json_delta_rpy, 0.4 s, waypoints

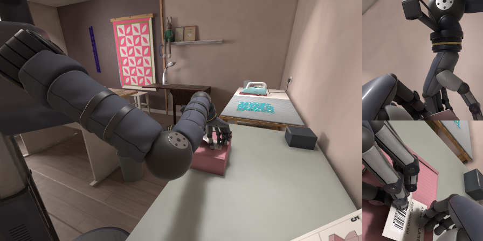R 579 -293 959, -4 -24 -97, 97 21 -9, 49, tips 15 15 124, 21 79 125, 4 79 126, -12 79 121, -28 82 109. L 573 -217 983, 46 -83 -32, -34 16 -93, 0, tips 15 -40 124, 21 -51 125, 4 -53 124, -13 -47 121, -28 -50 110. Base. Camera 87 -694 1316, 56 74 -37, 79 -61 -1

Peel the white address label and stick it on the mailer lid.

{"right": {"position": {"x": -1.0, "y": -0.2, "z": -9.2}, "rotation": {"roll": 0.0, "pitch": 0.2, "yaw": 0.0}, "grip": 0.52, "thumb": {"thumb_x": 0.3, "thumb_y": 0.1, "thumb_z": 0.4}, "index": {"index_x": 0.1, "index_y": 0.5, "index_z": 0.1}, "middle": {"middle_x": 0.0, "middle_y": 0.2, "middle_z": 0.0}, "ring": {"ring_x": 0.0, "ring_y": 1.0, "ring_z": 0.0}, "little": {"little_x": 0.1, "little_y": -0.1, "little_z": -0.3}}, "left": {"position": {"x": 0.8, "y": -1.3, "z": -0.6}, "rotation": {"roll": 0.0, "pitch": 0.1, "yaw": 0.0}, "thumb": {"thumb_x": 0.0, "thumb_y": -4.4, "thumb_z": -1.2}, "index": {"index_x": -0.3, "index_y": 3.2, "index_z": -1.2}, "middle": {"middle_x": 0.2, "middle_y": 2.3, "middle_z": -1.1}, "ring": {"ring_x": 0.0, "ring_y": -0.1, "ring_z": 0.0}, "little": {"little_x": -0.1, "little_y": 0.1, "little_z": 0.0}}}
